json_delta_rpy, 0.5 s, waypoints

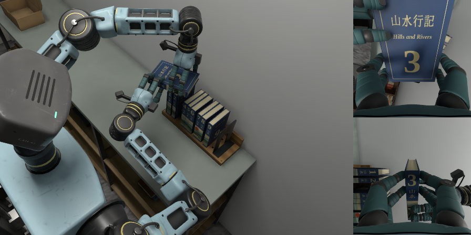R 485 137 1088, 93 36 0, -1 1 100, 20, tips 19 -18 130, 19 19 130, -19 18 130, -19 -18 130. L 555 80 1098, 0 0 -100, 94 35 0, 101, tips 19 58 132, 19 -59 132, -19 -59 132, -19 58 132. Base. Camera 34 -370 1748, 47 41 -78, 72 -69 7

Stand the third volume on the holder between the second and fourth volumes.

{"right": {"position": {"x": 5.4, "y": -4.3, "z": 3.7}, "rotation": {"roll": 10.8, "pitch": 2.5, "yaw": -1.8}, "grip": 0.05, "thumb": {"thumb_x": 0.0, "thumb_y": 13.1, "thumb_z": -5.0}, "index": {"index_x": 0.0, "index_y": -20.3, "index_z": -8.6}, "middle": {"middle_x": 0.0, "middle_y": -19.9, "middle_z": -8.0}, "ring": {"ring_x": 0.0, "ring_y": 19.2, "ring_z": -8.2}}, "left": {"position": {"x": 8.9, "y": 20.0, "z": 76.3}, "rotation": {"roll": -0.2, "pitch": -0.2, "yaw": 0.3}, "grip": 1.00, "thumb": {"thumb_x": 0.0, "thumb_y": 7.0, "thumb_z": 0.0}, "index": {"index_x": 0.0, "index_y": -4.6, "index_z": -0.1}, "middle": {"middle_x": 0.0, "middle_y": -4.7, "middle_z": 0.0}, "ring": {"ring_x": 0.0, "ring_y": 6.4, "ring_z": 0.0}}, "base": {"forward": -0.1, "left": 0.1, "turn_left": 0.0}}
